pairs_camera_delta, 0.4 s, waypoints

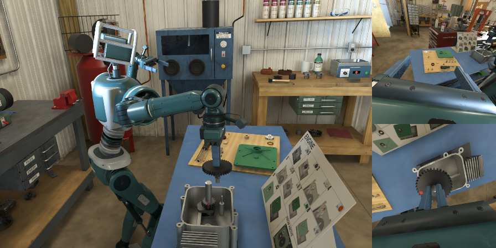R 97 116 869, 8 94 32, -27 33 -91, 13. L -150 -341 1661, 85 37 -37, -52 44 -74, 110. Base. Camera 682, -4 -93 -37

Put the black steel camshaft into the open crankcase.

R: position x=-33 y=+67 z=-38 rotation rx=+2.6 ry=+2.0 rz=+2.8 grip=-13 | L: position x=+0 y=+0 z=+0 | base forward=+0 left=+0 turn_left=+0.0
